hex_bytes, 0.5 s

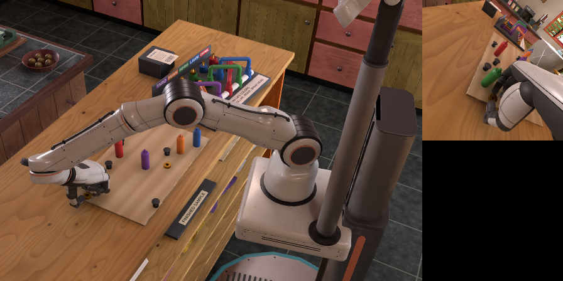R -337 1229 1120, 1 100 2, 55 -3 83, 10, tips 24 44 154, 25 88 156, 9 62 105, -14 57 94, -30 56 84. Base. Camera 1234, 3 65 76, 100 -5 0

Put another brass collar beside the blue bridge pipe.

8068027EE800800800FFF81B8B07B182276A7B37FF8017A08027F67B980980C7BD800800800
